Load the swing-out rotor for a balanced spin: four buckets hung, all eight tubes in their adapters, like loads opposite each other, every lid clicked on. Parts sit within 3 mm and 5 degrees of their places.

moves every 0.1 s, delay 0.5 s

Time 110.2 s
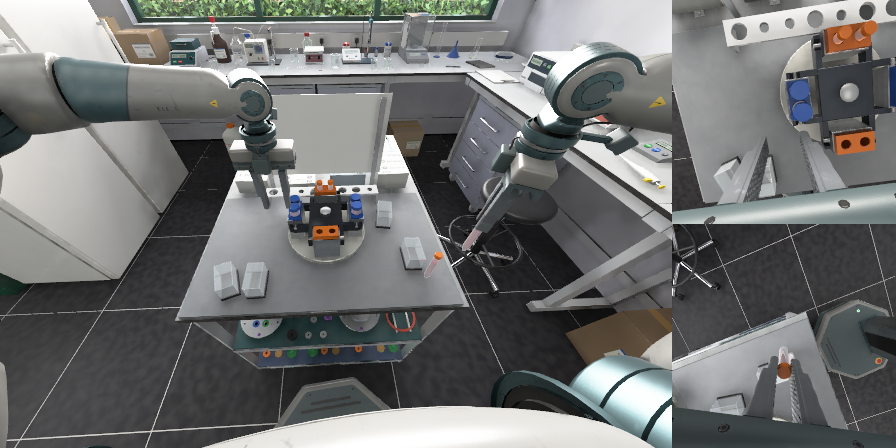C549 R580592328500600500455500411017e654532288 L462606356499600501600500506044e390527313

R431501514e439479544 L483528461
R431501514e437482541 L488527472
R431502514e436487538 L493524482
R430502514e434489534 L496521489
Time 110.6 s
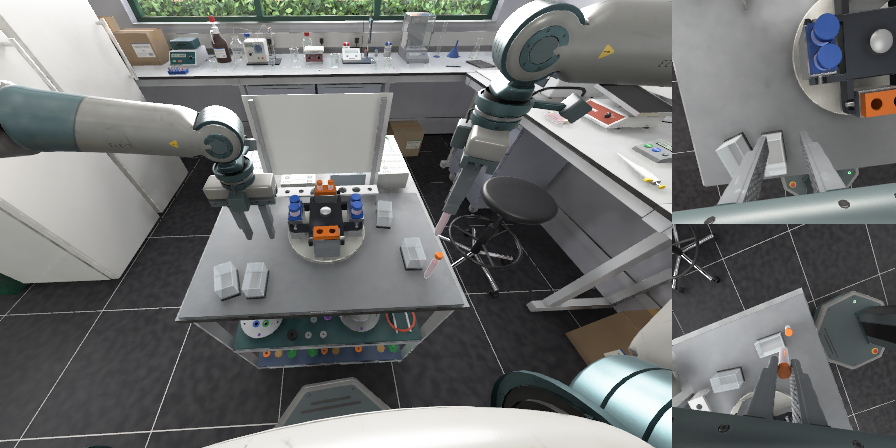C549 R558584333502600499455500411017e639517303 L453615334500600501600500507044e377529304

R430502514 L498516494
R431503514 L499511497
R433505513
R439509512
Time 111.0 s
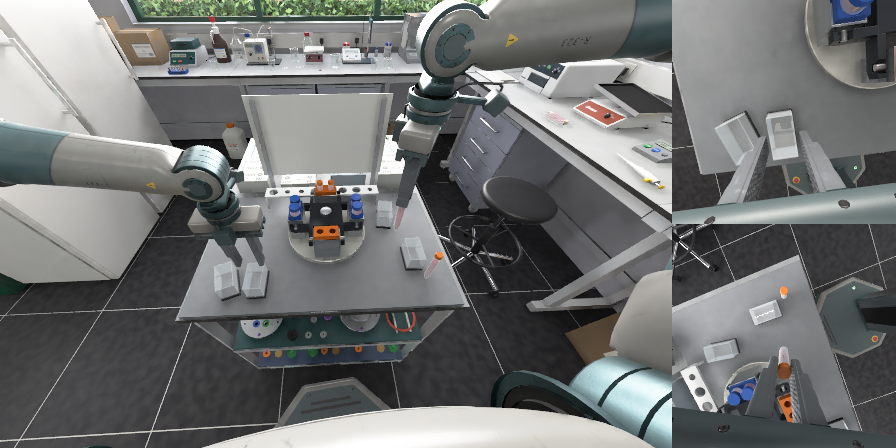C549 R534584337502600499455500411017e619508318 L448625322500600501600500507044e369534299

R447513511e447506517
R459516509
R472518506
R484518503
